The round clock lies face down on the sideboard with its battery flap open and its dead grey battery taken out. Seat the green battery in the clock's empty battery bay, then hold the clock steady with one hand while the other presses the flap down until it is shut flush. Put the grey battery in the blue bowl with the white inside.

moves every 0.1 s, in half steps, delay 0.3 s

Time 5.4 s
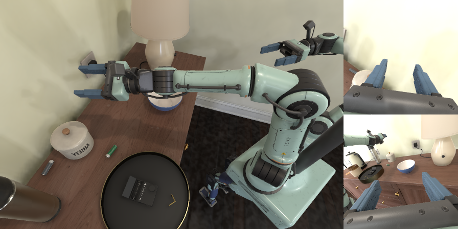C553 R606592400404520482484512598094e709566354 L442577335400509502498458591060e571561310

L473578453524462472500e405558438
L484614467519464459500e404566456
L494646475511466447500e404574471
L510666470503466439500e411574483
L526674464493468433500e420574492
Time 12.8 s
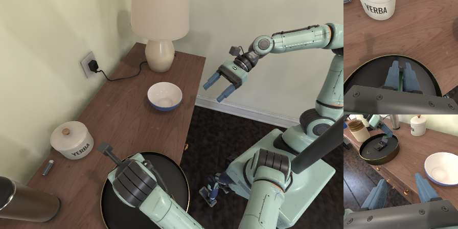C553 R541611357433559455444501583060e654564384 L474634299473583548581492558014e550616240

R393530417500520500495 L522494489518542514500
R393530414500522500500 L521494488517544513500
R396530415502522499496 L522494486517544513500
R396528415502522499500 L522494486518544511500
R396528415502520499494 L524496485519542513500e496518501
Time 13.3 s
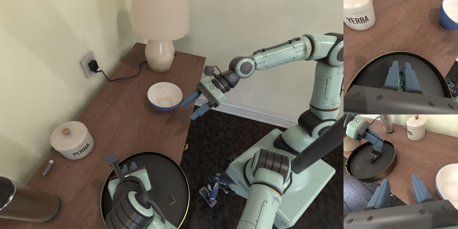C553 R518618339429560465456501590050e633567371 L478632297483573566595495529014e550626238

R397534419500520500500e416560371 L524494485519544513500e495506504
R400540427500520500496e419574368 L524496485518542511500e497494502
R409552440501516502500e425584394 L522496486517542513500e489498508
R420558452 L521498488517540513500e485500511
R440560472 L516508491511530509500e489508508
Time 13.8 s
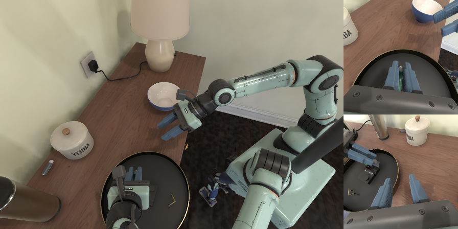C553 R497625321425562476469501595036e614577346 L483631294500563578600503498014e548630238

R458550486 L511516495506518505500e497512502
R476530498500500500500 L506516495
hold
hold
R500502500 L500502500500500500500
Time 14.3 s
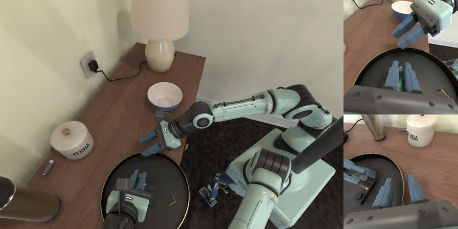C553 R484636314424562479473500596036e603592337 L486633292512557581597510479014e547632239

R500500500
hold
hold
R492508499500500500493 L499508498
R484518499500500500491 L496518498
R479532498 L493528497
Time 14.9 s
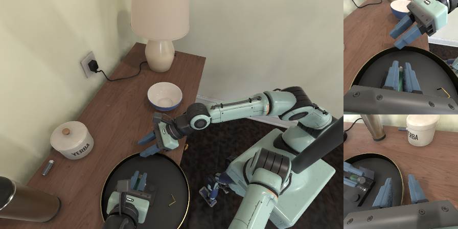C553 R484636314424562479473500596036e602592337 L486633291512557581597510479014e547632239

R478536496 L492532499500502500500
R482534496 L493530497
R485528496 L496526498
R492518499 L496522498
L497518500
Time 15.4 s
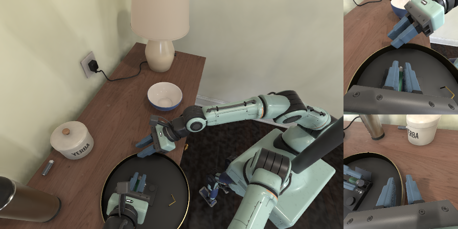C553 R481641314424562479473500596027e599599337 L485638291513557581597510478014e546635239

L499512498
hold
hold
L500502500500500500500
R499500498500500500492 L500502500500500500510
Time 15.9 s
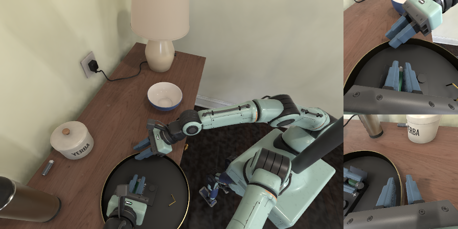C553 R479644314424562479473500596027e598601337 L485642291513557581597510478014e546636239

L500502500500500500508
hold
L500500500
R501500502500500500482 L502494499
L503488500
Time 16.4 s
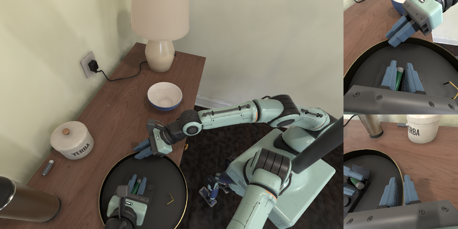C553 R479644313424562479473500596019e598601336 L485642291513557581597510478022e547637239

R502502499 L501480502500500500504
R502504499 L502472503
R502506499 L504472505500500500512
R502508499 L502478503
L502488503
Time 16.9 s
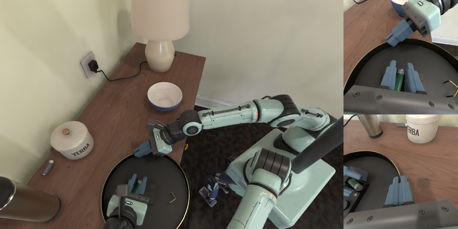C553 R479644314424562479474500596004e598601336 L485639291513557581597510478025e546635239

hold
R499508498
hold
hold
hold
L500502500497500500495
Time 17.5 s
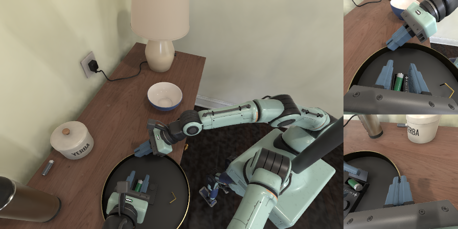C553 R479644314424562479473500596004e598601336 L486636292513557581597510478035e546634240

L500502503492500499480
L501504504480500497500
L503504508474500494490e497456507
L503506508468502494500e498446511
L505508506468502494495e497450512
L504516509475502496500
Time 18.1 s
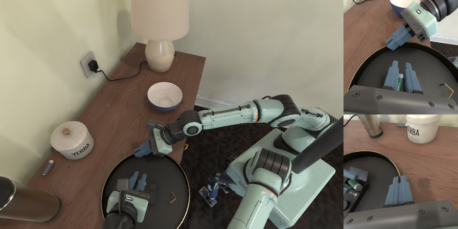C553 R479644314424562479473500596004e598601336 L486637292513562578597508477002e546630240

L503522510
L501520504494500499500
L498514494
R500508500 L495508489
L492504486
